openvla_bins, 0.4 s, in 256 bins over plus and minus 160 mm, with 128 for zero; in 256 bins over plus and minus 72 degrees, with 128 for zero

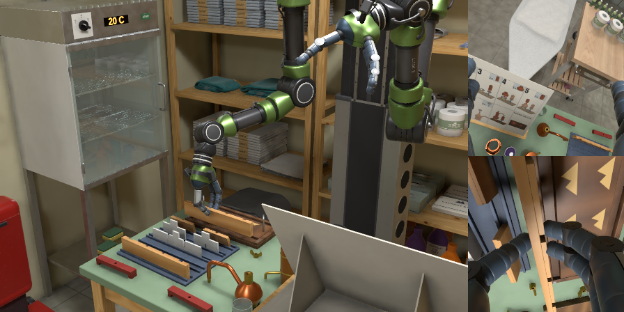R -71 163 1693, 22 90 37, 60 -42 68, 9, tips 0 -21 144, 12 5 145, -12 6 145. L 204 -168 1071, -46 79 -40, -89 -38 26, 126, tips 0 75 145, 12 -74 147, -12 -74 147. Base. Camera 1626, -2 -93 -36

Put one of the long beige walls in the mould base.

138 130 138 128 128 128 0 128 128 128 128 128 128 128 128 128 128 128 128 128 128 128 255 128 128 128 128 128 128 128 128 128 128 128 128
